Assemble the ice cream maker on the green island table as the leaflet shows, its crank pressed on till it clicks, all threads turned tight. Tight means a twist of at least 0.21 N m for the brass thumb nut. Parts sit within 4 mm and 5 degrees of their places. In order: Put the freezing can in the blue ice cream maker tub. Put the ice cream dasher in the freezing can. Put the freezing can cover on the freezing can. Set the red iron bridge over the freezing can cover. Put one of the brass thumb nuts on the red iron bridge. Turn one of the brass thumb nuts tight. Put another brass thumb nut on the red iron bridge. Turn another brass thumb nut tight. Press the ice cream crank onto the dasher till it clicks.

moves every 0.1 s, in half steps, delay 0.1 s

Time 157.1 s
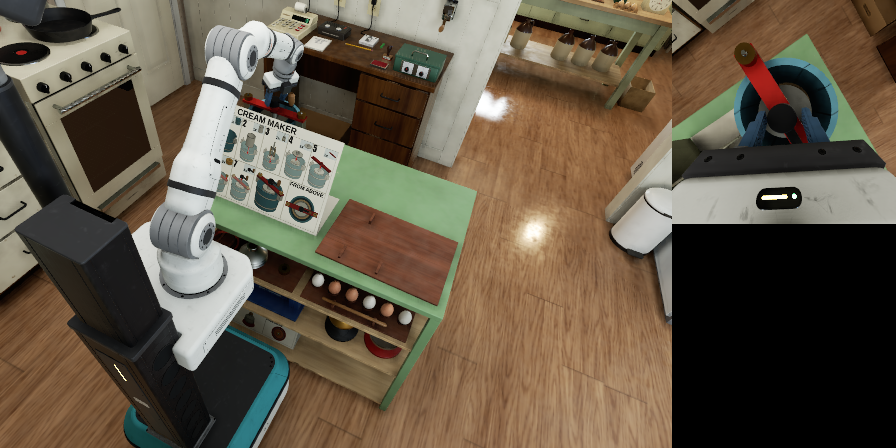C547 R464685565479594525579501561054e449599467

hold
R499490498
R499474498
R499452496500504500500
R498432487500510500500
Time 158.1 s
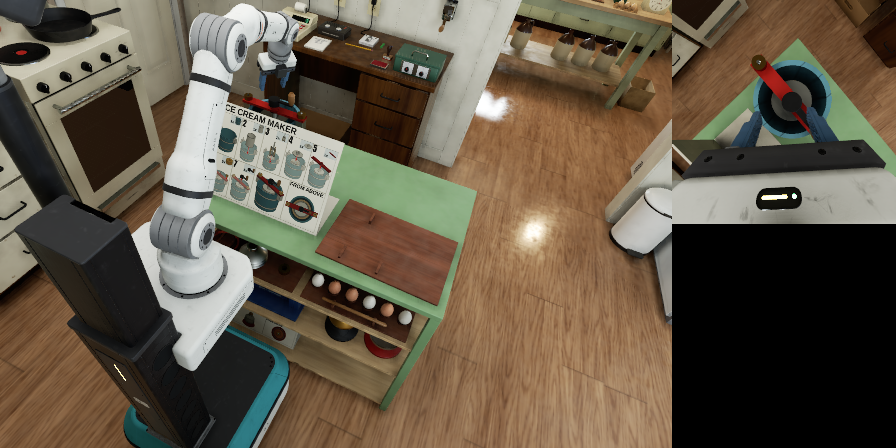C547 R462664556485594531590500543064e443586451

R492452459504530502500
R494460465504524502500
R497470475503518500500
R498484487500510500500
R499494496500504500500
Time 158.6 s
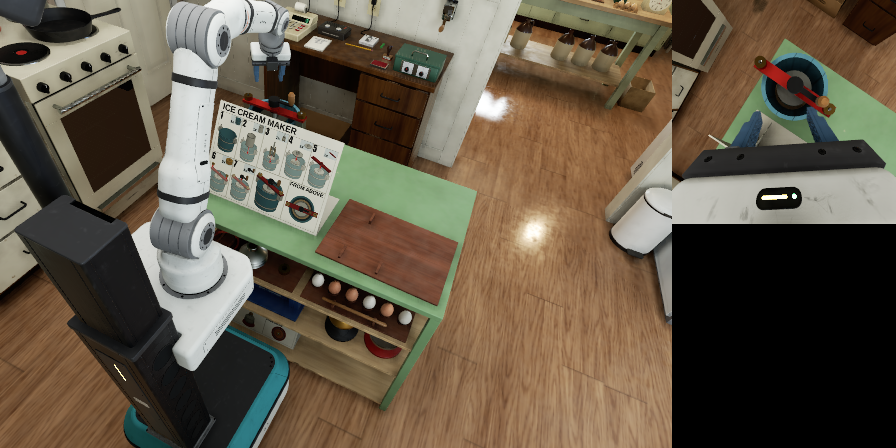C547 R461654548492593537598500522064e440579440

hold
hold
hold
hold
hold
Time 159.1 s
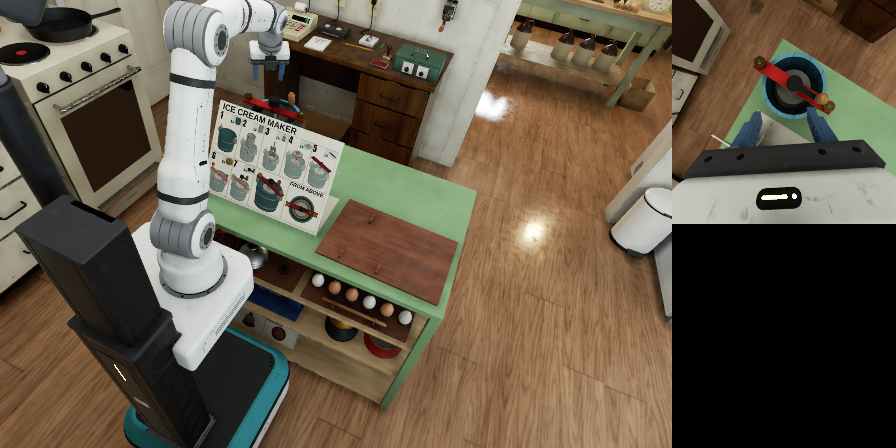C547 R461654547492593537598500521064e439579439

hold
hold
hold
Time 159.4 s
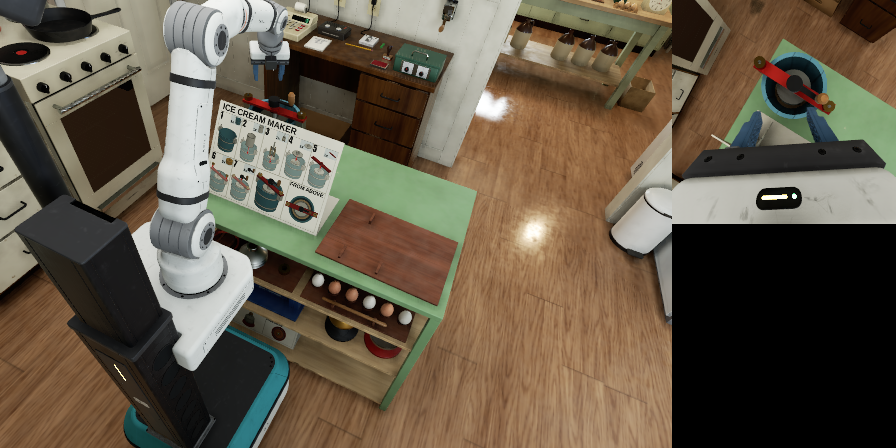C547 R461654547492593537598500521064e439579440

R500500500
hold
hold
R500500500
done
